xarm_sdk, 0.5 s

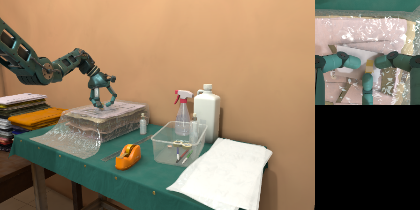R 638 128 124, 0 -17 -98, -88 47 -9, 26, tips 0 -21 136, 19 11 137, -19 11 137. Camera -76 -643 351, 81 54 -21, 55 -83 0
arm.set_servo_cartesian([637.7, 127.8, 123.9, -175.0, -8.7, -118.9])
arm.set_gripper_position(150)
arm.move_thumb(0.0, -21.2, 136.5)
arm.move_index(18.6, 10.8, 136.7)
arm.move_middle(-18.5, 10.7, 136.7)

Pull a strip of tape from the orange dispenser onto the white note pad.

arm.set_servo_cartesian([633.7, 102.5, 122.9, -174.9, -8.7, -118.9])
arm.move_thumb(0.0, -21.5, 136.5)
arm.move_index(18.9, 10.6, 136.6)
arm.move_middle(-19.1, 11.2, 136.7)
